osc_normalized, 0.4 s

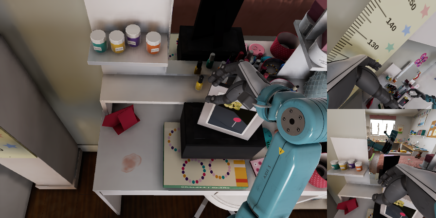R 453 -566 411, 34 52 -78, 86 -51 4, 33, tips 15 23 125, 21 71 126, 4 71 126. L 521 86 509, -24 -97 -5, -97 24 -1, 96, tips 15 12 123, 21 -106 124, 4 -106 125. Camera 193 -359 874, 45 -17 -88, -26 -96 5

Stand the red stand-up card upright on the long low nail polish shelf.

[0.047, 0.446, -0.111, -0.420, 0.062, 0.148, 0.30, 0.000, 0.000, 0.000, 0.000, 0.000, 0.000, 0.000, 0.000, 0.000, 0.000, 0.001, 0.000, 0.000, 0.000, 0.000, -1.00, 0.000, 0.000, 0.000, 0.000, 0.000, 0.000, 0.000, 0.000, 0.000]
